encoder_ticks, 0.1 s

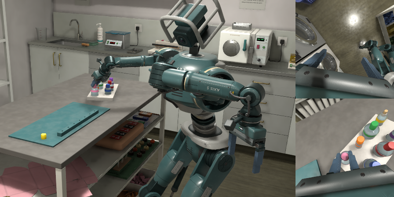R joints 109 115 -111 104 -132 66 60, 298 -704 92, 29 -56 -77, -88 -47 1, 23. L joints 109 13 79 112 70 89 53, 164 571 204, 0 0 -100, 0 -100 0, 110. Torso joints 385. Base. Camera 817 1320 706, -38 -87 -32, -92 39 4
3289,3356,781,3230,542,2798,2731,23,3293,2200,2947,3322,2846,3056,2652,110,385,0,0,2048

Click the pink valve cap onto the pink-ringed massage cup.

3289,3356,779,3229,544,2796,2732,0,3293,2201,2948,3322,2847,3055,2652,110,385,0,0,2048
